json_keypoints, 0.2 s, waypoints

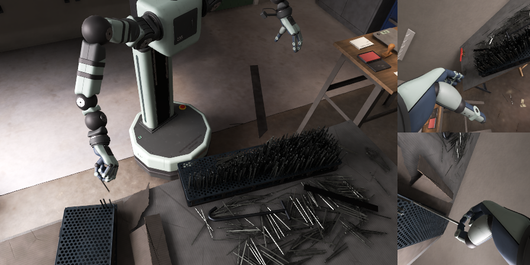R 412 -678 267, 23 -76 -61, 96 27 3, 0, tips 15 31 91, 16 44 92, 6 37 56, -8 35 49. L 504 220 409, 0 0 -100, -100 0 0, 81, tips 13 10 103, 18 -89 104, 3 -89 105, -11 -90 102. Base. Camera 987 -880 1161, -42 49 -76, 73 68 4
{"right": {"points": [384.0, -586.4, 339.5, 402.2, -680.3, 266.3, 421.5, -674.9, 266.9], "thumb": [14.6, 31.3, 90.7], "index": [15.7, 44.0, 92.3], "middle": [5.6, 36.6, 55.8], "ring": [-8.3, 35.3, 49.4]}, "left": {"points": [504.0, 220.2, 529.3, 453.5, 220.3, 409.4, 554.1, 220.3, 409.2], "thumb": [12.6, 10.3, 103.3], "index": [17.7, -89.0, 104.3], "middle": [3.4, -89.5, 105.3], "ring": [-10.6, -90.1, 102.1]}, "base": [0.0, 0.0, 0.000]}

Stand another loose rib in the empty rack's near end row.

{"right": {"points": [370.9, -629.9, 339.6, 389.5, -724.2, 267.0, 408.7, -718.7, 267.5], "thumb": [14.7, 35.5, 88.8], "index": [16.0, 40.3, 90.3], "middle": [5.6, 36.6, 55.7], "ring": [-8.3, 35.3, 49.3]}, "left": {"points": [504.0, 219.8, 529.3, 453.6, 219.9, 409.3, 554.2, 219.9, 409.2]}, "base": [-0.1, -0.2, 0.000]}
